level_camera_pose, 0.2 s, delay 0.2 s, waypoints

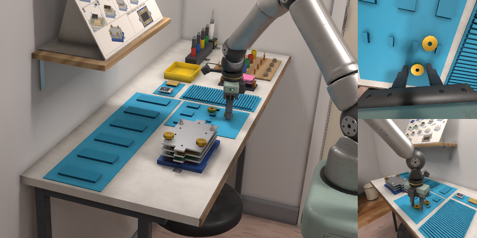R 206 823 1784, 0 100 0, 8 0 100, 42. Camera 839, 2 43 90, 100 -5 0
R551706696500600500508500600042

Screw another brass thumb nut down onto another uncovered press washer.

R552706696500600500507500600021
